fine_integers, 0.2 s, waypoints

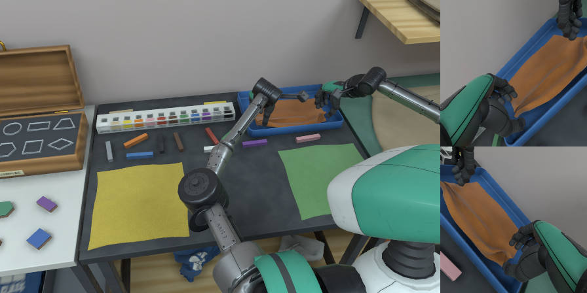R 742 -168 848, 8 2 -100, 95 29 8, 33, tips 15 23 124, 21 71 125, 4 71 125, -12 72 121, -28 74 109. L 744 39 849, 7 -1 -100, -96 26 -7, 42, tips 15 -18 124, 21 -75 126, 4 -76 126, -13 -76 122, -27 -78 109. Base. Camera -73 355 1593, 68 -14 -72, -20 -98 1
74169,-16770,84784,18447,24773,1006,3343,1515,2260,12435,2102,7097,12541,410,7109,12524,-1229,7190,12134,-2796,7448,10942,74384,3869,84903,-18786,24577,-846,4200,1515,-1842,12443,2073,-7529,12564,411,-7555,12551,-1271,-7584,12199,-2720,-7796,10948,0,0,0

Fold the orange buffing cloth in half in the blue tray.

74169,-16770,84184,18499,24662,1081,3319,1537,2273,12451,2099,7118,12545,410,7128,12531,-1234,7209,12139,-2786,7415,10939,74423,4066,83903,-18747,24468,-996,4244,1528,-1815,12444,2069,-7577,12584,400,-7562,12567,-1274,-7644,12196,-2715,-7833,10949,0,0,0
